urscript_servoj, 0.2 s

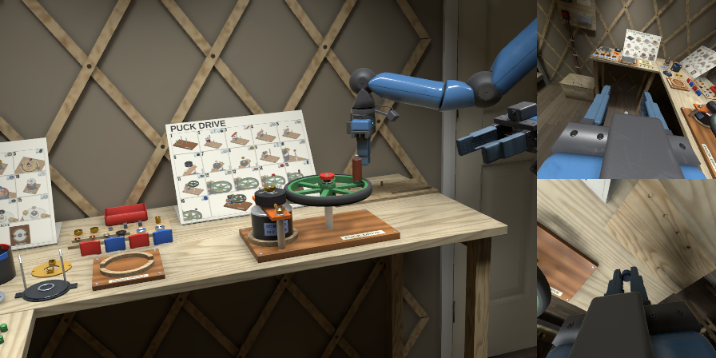R joints 5 38 65 0 -102 10, 653 -262 134, 1 0 -100, -25 -97 0, 17. L joints 25 -17 137 0 -42 0, 482 403 307, 89 41 -20, 42 -91 0, 56. Torso joints 758. Base. Camera 684 1368 531, 15 -95 -26, -99 -13 -7
servoj([0.0800, 0.6719, 1.1264, -0.0009, -1.7879, 0.1741]) # right
rq_move(210) # right
servoj([0.4363, -0.2910, 2.3887, 0.0009, -0.7278, -0.0046]) # left
rq_move(103) # left
set_torso([0.758])
set_base([0.000, 0.000, 0.0000])

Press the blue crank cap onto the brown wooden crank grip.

servoj([0.0184, 0.7029, 1.1881, -0.0005, -1.8858, 0.2359]) # right
rq_move(255) # right
servoj([0.4372, -0.2909, 2.3887, 0.0026, -0.7282, -0.0059]) # left
set_base([0.000, 0.000, -0.0003])
